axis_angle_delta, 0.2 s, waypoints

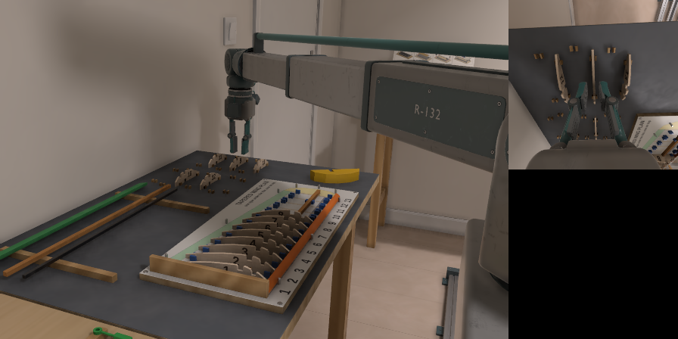R 718 -721 50, 0 0 -100, -100 -1 0, 20. Camera 171 502 397, 36 -89 -29, -92 -39 2

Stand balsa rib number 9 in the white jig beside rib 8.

position: 0.0 0.0 -1.8; rotation: -0.62 0.30 -0.72 0.6
